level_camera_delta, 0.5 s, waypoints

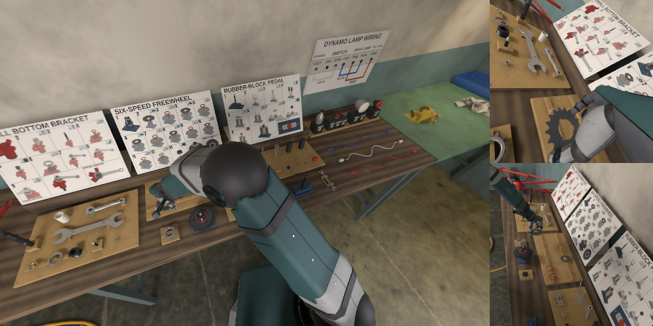R -318 689 376, -1 100 3, -82 -2 57, 49, tips 15 4 125, 15 90 126, 7 45 63. Base. Camera 796, 0 77 64, 100 0 0

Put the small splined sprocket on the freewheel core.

R607500469499509500485t501512500i501489501m500500500 B500500500
